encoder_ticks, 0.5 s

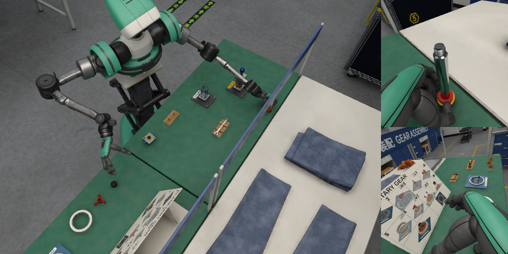R joints 57 98 -54 121 -139 54 -48, 526 -449 271, 70 26 -67, 34 -94 -2, 96, tips 15 -12 123, 21 106 124, 4 106 125, -13 107 122, -28 104 102. L joints 48 38 -33 51 12 -53 104, 669 506 13, 51 -11 -85, -16 -99 4, 15, tips 17 -25 107, 18 -66 108, 6 -44 67, -10 -41 60, -21 -40 55. Torso joints 272. Base. Camera 1215 -637 1574, -41 36 -84, 65 76 2
2701,3162,1428,3424,468,2664,1500,96,15,-12,123,21,106,124,4,106,125,-13,107,122,-28,104,102,2598,2480,1670,2628,2187,1447,3231,15,17,-25,107,18,-66,108,6,-44,67,-10,-41,60,-21,-40,55,272,0,0,2048

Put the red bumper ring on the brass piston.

2701,3162,1429,3424,468,2665,1500,96,15,-12,123,21,106,124,4,106,125,-13,107,122,-28,104,102,2598,2479,1670,2626,2188,1448,3231,26,16,-16,107,16,-77,108,6,-44,70,-10,-41,62,-21,-40,57,272,0,0,2048
